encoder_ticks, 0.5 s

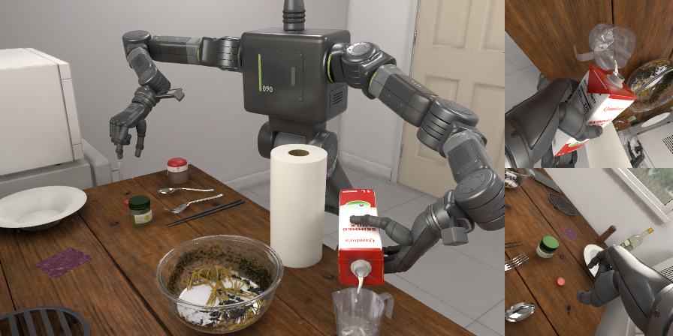R joints 104 72 -115 133 -148 52 -105, 448 -240 134, 24 3 -97, 95 17 25, 34, tips 15 13 125, 15 81 125, 6 43 74, -10 40 66, -21 39 59. L joints 62 58 -51 41 116 -101 75, 493 439 119, 6 -99 -8, 0 -8 100, 61, tips 16 -8 124, 21 -85 126, 4 -84 126, -13 -83 122, -28 -82 109. Torso joints 286. Camera 1149 698 527, -75 -56 -36, -60 80 -1
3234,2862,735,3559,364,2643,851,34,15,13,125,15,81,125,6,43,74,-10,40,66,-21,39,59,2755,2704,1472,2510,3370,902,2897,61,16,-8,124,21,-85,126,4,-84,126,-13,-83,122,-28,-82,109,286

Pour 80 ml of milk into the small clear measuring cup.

3234,2862,735,3559,364,2643,851,34,15,13,125,15,81,125,6,43,74,-10,40,66,-22,39,59,2773,2691,1466,2480,3365,875,2905,46,18,-46,116,21,-63,123,4,-71,123,-13,-78,121,-28,-81,109,286
